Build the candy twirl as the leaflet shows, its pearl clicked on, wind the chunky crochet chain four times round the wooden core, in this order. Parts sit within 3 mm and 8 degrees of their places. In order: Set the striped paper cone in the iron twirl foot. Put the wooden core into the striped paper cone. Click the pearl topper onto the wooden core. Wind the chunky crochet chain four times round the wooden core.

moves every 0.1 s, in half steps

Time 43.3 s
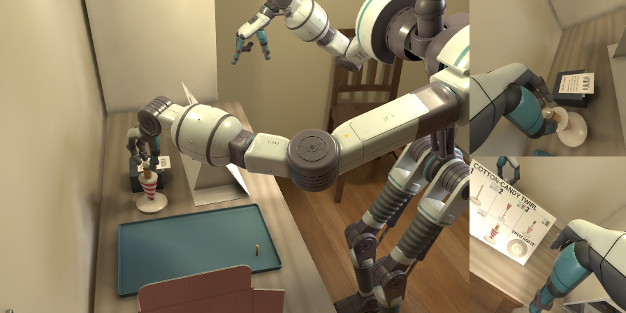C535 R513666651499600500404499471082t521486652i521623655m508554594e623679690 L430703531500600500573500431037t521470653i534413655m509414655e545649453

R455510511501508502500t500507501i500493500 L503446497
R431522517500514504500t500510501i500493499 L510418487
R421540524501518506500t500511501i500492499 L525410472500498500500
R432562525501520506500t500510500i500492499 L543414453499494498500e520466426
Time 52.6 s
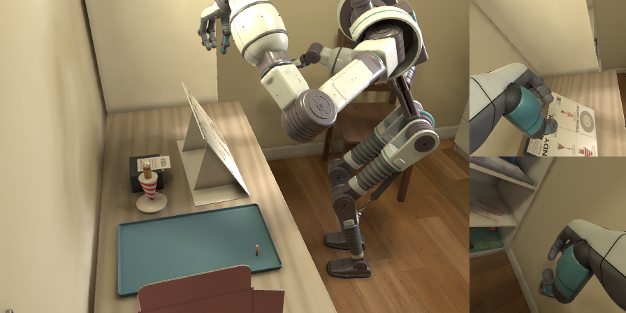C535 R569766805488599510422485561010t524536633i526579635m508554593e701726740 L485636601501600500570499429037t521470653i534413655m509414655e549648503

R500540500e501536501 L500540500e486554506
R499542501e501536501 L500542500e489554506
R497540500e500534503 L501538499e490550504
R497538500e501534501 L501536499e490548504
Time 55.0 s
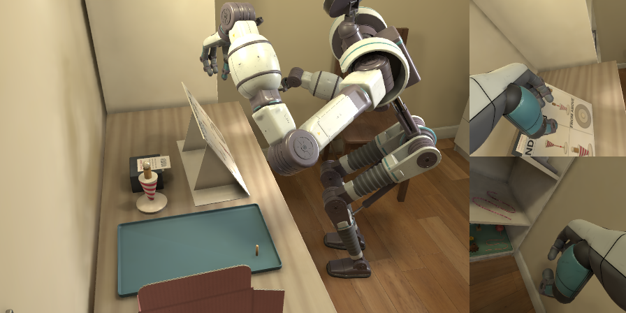C535 R542798803486598510419482556010t524536633i526579635m508554593e683759747 L485659601500600500570500429037t521470653i534413655m509414655e541680508

R401538491503494503500
R402538492503494503500
R402538490503494503500
R401540491503494503500
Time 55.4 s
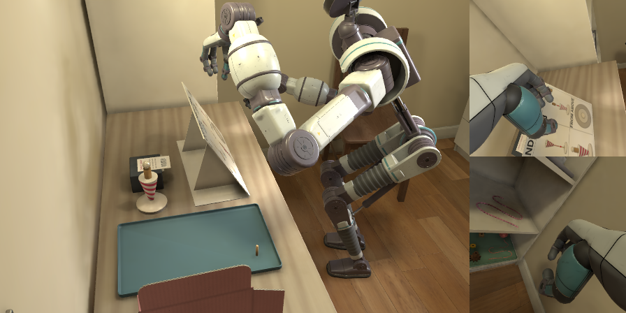C535 R521806802484598511417481553010t524536633i526579635m508554593e665766750 L485659601500600500570500429037t521470653i534413655m509414655e541680507

R402540490503492503500
R402540490501492501500
R402538492501494501500
R402540492503494503500
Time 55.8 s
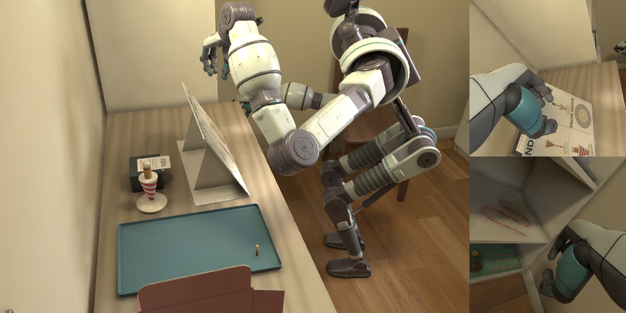C535 R500814800483598512415480548010t524536633i526579635m508554593e646770751 L485659601500600500570500429037t521470653i534413655m509414655e541680507

R402540490502494504500
R402540490502494504500
R402540490503494503500
R408538489503494503500
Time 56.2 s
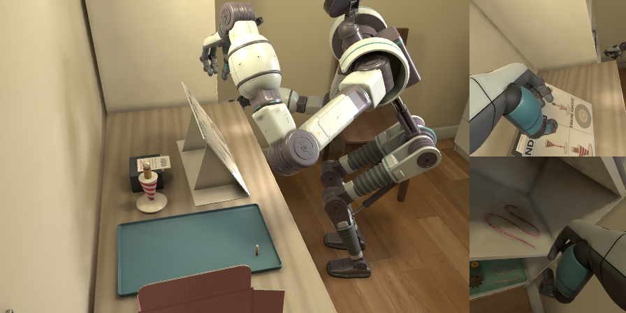C535 R480823798481597513413478544010t524536633i526579635m508554593e627772750 L485659601500600500570500429037t521470653i534413655m509414655e541680507

R416534492501494501500
R431530495501494501500
R442524494
R460518495500498503500
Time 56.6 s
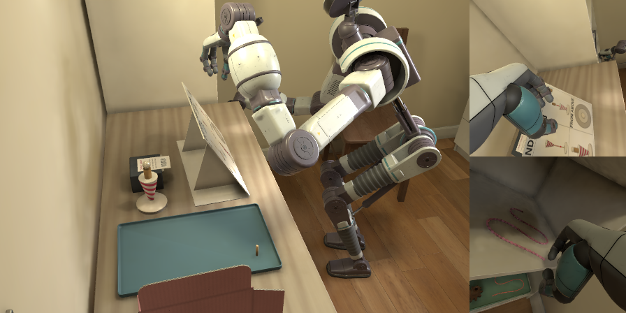C535 R466828797481597513412477541010t524536633i526579635m508554593e611770750 L485659601500600500570500429037t521470653i534413655m509414655e541680507

hold
R497504500
hold
R500500500
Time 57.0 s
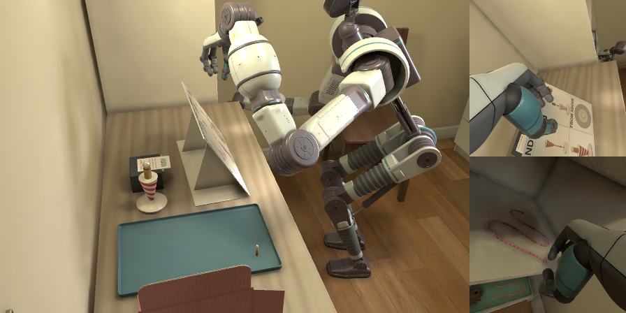C535 R464829797480597513412476541010t524536633i526579635m508554593e609770749 L485659601500600500570500429037t521470653i534413655m509414655e541680507

R487510507500500497500
R465526519497500492500
R445538528495500487500
R440540531494500486500
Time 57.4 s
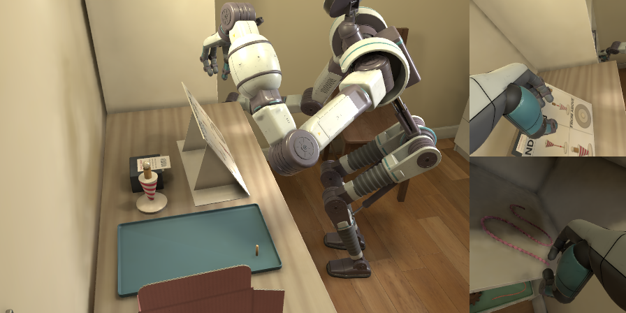C535 R457835801486598510410483541010t524536633i526579635m508554593e599767751 L485659601500600500570500429037t521470653i534413655m509414655e541680507

R448536528494500489500
R458530524496500490500
R472528515494500489500
R482526507493500482500
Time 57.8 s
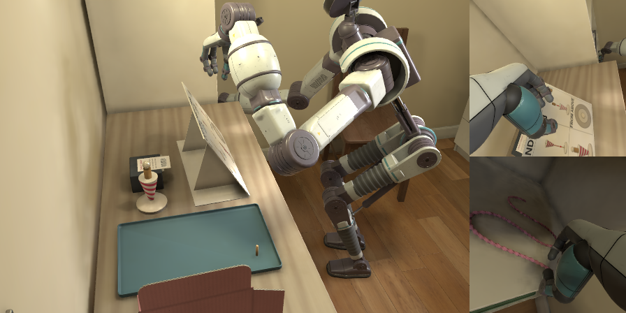C535 R449841805495600506409493542010t524536633i526579635m508554593e582759754 L485659601500600500570500429037t521470653i534413655m509414655e541680507

R492522503493500482500
hold
hold
hold
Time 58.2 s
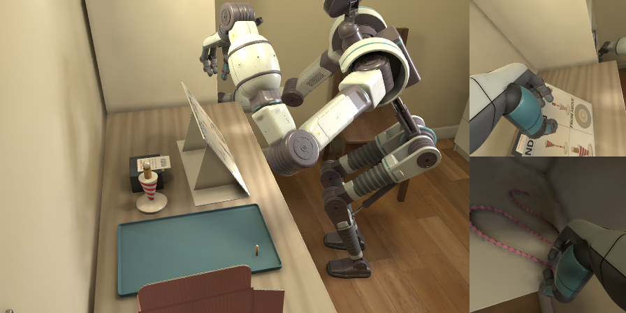C535 R449843805501600503409500542010t524536633i526579635m508554593e575755755 L485659601500600500570500429037t521470653i534413655m509414655e541680507

hold
hold
R500502500
R500504500
R500508500
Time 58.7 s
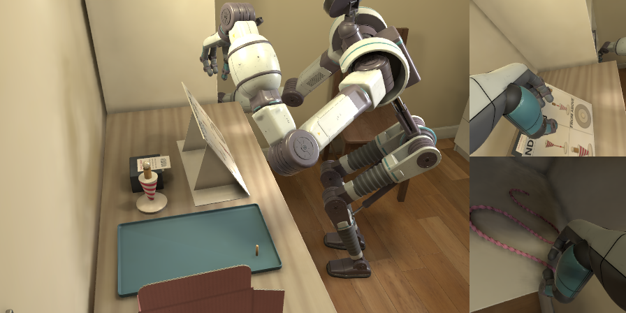C535 R449844805501600503409500542010t524536633i526579635m508554593e575755754 L485659601500600500570500429037t521470653i534413655m509414655e541680507

R500510500
R500500500
hold
Ri500501501
hold
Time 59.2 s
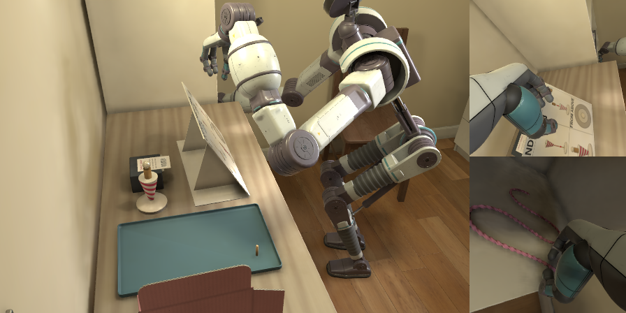C535 R449844805501600503409500542010t524536633i526579635m508554593e574755754 L485659601500600500570500429037t521470653i534413655m509414655e541680507

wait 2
Ri499501501
hold
R500502500i499500500
Rt500504500i500496500
Rt500505500i501495500
hold
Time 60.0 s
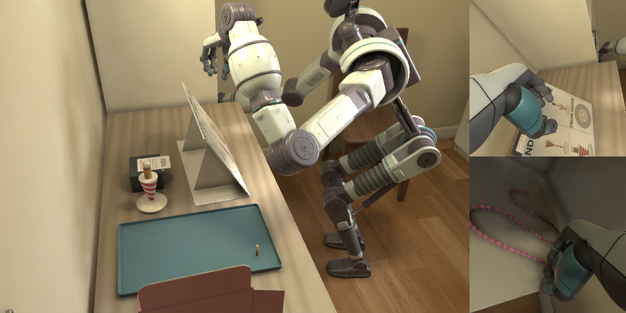C535 R449844805501600503409500542004t524540633i527576635m508554593e574755754 L485659601500600500570500429037t521470653i534413655m509414655e541680507

Rt500503500i501495500
Ri500495500
Rt500502500
Rt500503500i500496500
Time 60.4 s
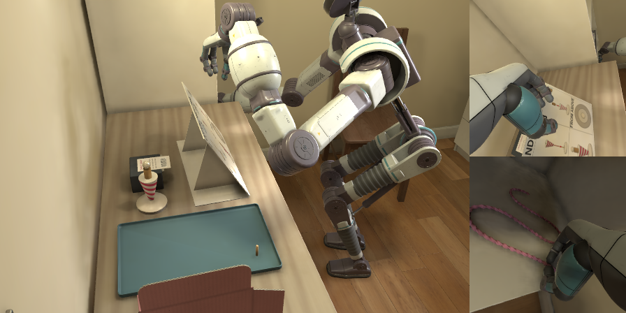C535 R449844805501600503409500542000t524543633i527571635m508554593e574755754 L485659601500600500570500429037t521470653i534413655m509414655e541680507

Rt500504500i501496501
Rt500504500i501496501
R500502500t500504500i500496500
Rt500504500i500495499
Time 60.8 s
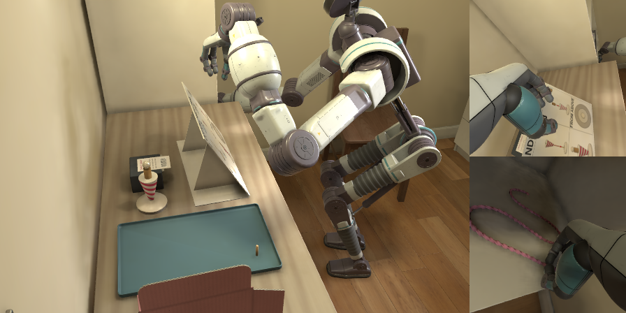C535 R449844805501600503409500542000t524547634i528566635m508554593e574755754 L485659601500600500570500429037t521470653i534413655m509414655e541680507

Rt500505500
Rt500500499i500499500
Rt500503498i500497499m500500499
Rt501505497i501495498m500499496
hold
Ri501496498m500500496
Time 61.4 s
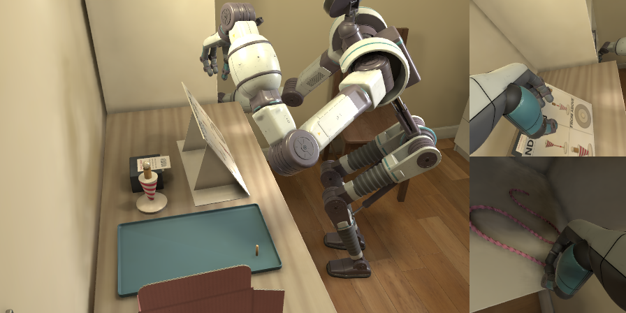C535 R449844805501600503409500542000t524547634i528565636m508554590e574755754 L485659601500600500570500429037t521470653i534413655m509414655e541680507

Rm500500496
Rm500500496
Rm500500496
R500500500m500500496
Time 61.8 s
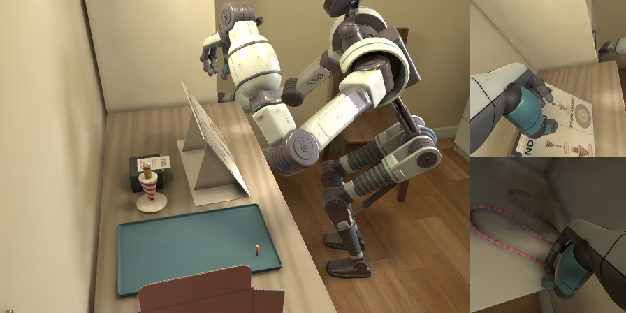C535 R449844805501600503409500542000t524547634i528566636m508554585e574755754 L485659601500600500570500429037t521470653i534413655m509414655e541680507

R500494500502500504500
R503486500504500510500m500501497
R514478503506500514500
R526472505506500514500
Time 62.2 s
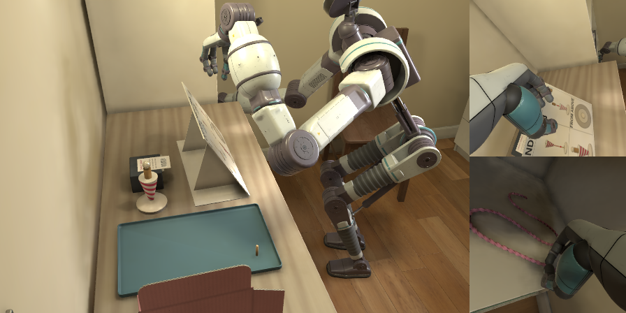C535 R450841805495600506409493542000t524547634i528566636m509555581e580758754 L485659601500600500570500429037t521470653i534413655m509414655e541680507

R544472509506500514500
R564472511505500513500
R585470515506500511500
R598462516506500514500
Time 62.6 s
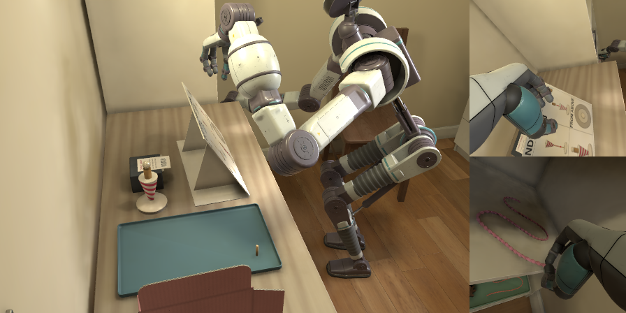C535 R462835808487599510410484541000t524547634i528566636m509555581e600765756 L485659601500600500570500429037t521470653i534413655m509414655e541681507

R598448505503502511500
R587432490500504506500
R566416472499506499500
R549412458497506494500
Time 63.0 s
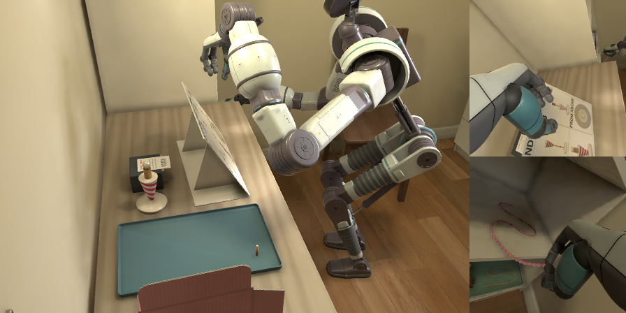C535 R479822806482598512412478543000t524547634i528566636m509555581e623768757 L486659601500600500570500429037t521470653i534413655m509414655e541680507

R537406450496506493500
R534406447494508492500
R533406446494508492500
R533406445494508492500
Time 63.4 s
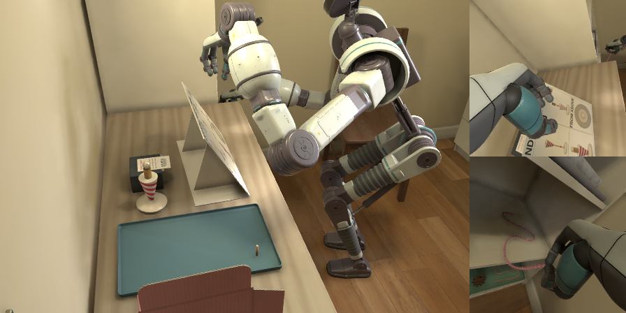C535 R487802795486599510414483548000t524547634i528566636m509555581e629770754 L485659601500600500570500429037t521470653i534413655m509414655e541680507

R531404447494508492500
R531404447494508492500
R530404446494508492500
R531404444494508492500
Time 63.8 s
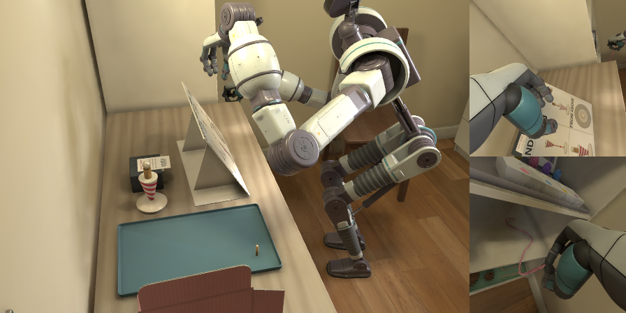C535 R494783783491599507416489553000t524547634i528566636m509555581e629771752 L485659601500600500570500429037t521470653i534413655m509414655e541680507

R533404445493508490500
R533406445493508490500
R531404447494508492500
R530404446494508492500
